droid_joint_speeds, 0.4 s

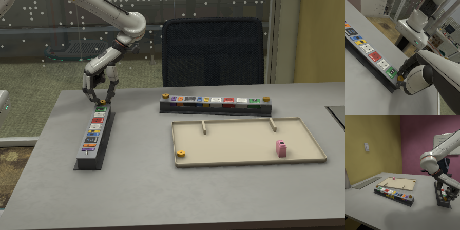R joints -17 41 84 -32 112 151, 526 136 66, 0 -2 -100, -99 -14 1, 16, tips 20 47 176, 33 84 178, 9 84 178, -14 60 80, -31 59 72. Torso joints 451. Base. Camera 624 -1525 741, 9 91 -41, 99 -11 -2

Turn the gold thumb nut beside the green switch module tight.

[0.14, -0.03, 0.04, 0.34, -0.12, 0.43, 0.85, -0.007, -0.030, 0.006, 0.002, 0.015, 0.002, 0.001, 0.019, 0.006, 0.000, 0.000, 0.000, 0.000, 0.000, 0.000, 0.000, 0.000, 0.000, 0.000]
